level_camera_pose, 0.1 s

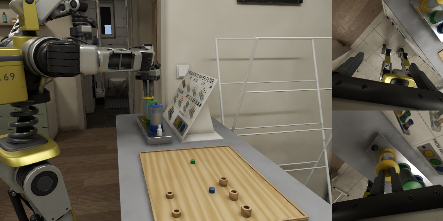R -88 249 1279, 1 100 1, 94 -1 -35, 15. L -381 52 1234, 0 100 0, 71 0 -70, 110. Base. Camera 414, 0 25 97, 100 0 0
R478562570501600501594499465015 L405513559500600500571500430110 B500500500

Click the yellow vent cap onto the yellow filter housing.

R478566570501600500594499465000
